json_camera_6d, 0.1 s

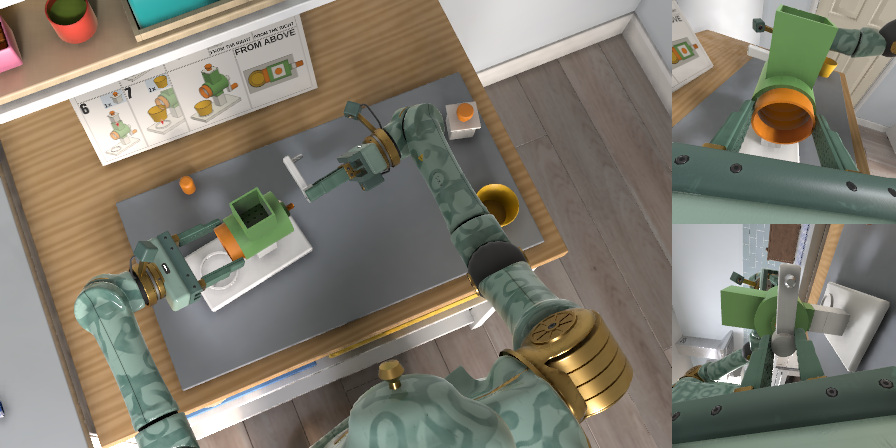R -39 -51 1375, -84 52 -13, -19 -6 98, 24. L -178 34 1341, 82 -42 40, 53 81 -25, 65. Base. Camera 2292, 0 -29 -96
{"right": {"position": [-0.039, -0.051, 1.375], "rotation": [-0.504, -0.851, -0.147, -0.188, -0.058, 0.980], "gripper": 0.024}, "left": {"position": [-0.178, 0.034, 1.341], "rotation": [0.219, -0.416, -0.883, 0.533, 0.809, -0.248], "gripper": 0.065}, "base": [0.000, 0.000, 0.000]}

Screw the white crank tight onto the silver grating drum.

{"right": {"position": [-0.054, -0.043, 1.373], "rotation": [-0.503, -0.852, -0.144, -0.183, -0.058, 0.981], "gripper": 0.000}, "left": {"position": [-0.177, 0.034, 1.340], "rotation": [0.217, -0.414, -0.884, 0.532, 0.810, -0.248], "gripper": 0.055}, "base": [0.000, 0.000, 0.000]}
